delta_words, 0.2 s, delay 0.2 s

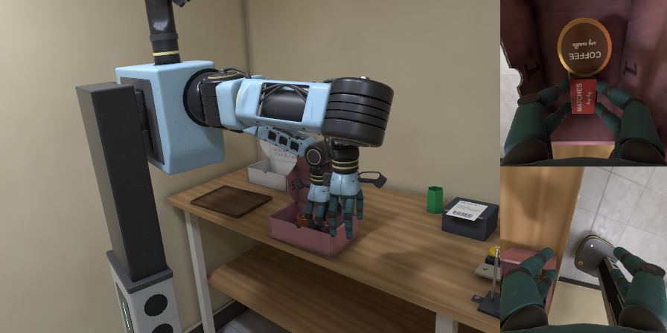R 190 444 865, 0 100 0, -47 0 -88, 84, tips 19 -50 131, 19 50 131, -19 50 131, -19 -50 131. L 168 553 1087, 0 100 0, 69 0 73, 30, tips 19 23 131, 19 -24 131, -19 -24 131, -19 23 131. Base. Camera 1410, -3 31 95, 100 10 0

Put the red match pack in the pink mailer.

R right 0 tipaway 0 open 1i500500500m500500500r500500500 L right 0 open 18t500511500i500490500m500490500r500511500 B500500500
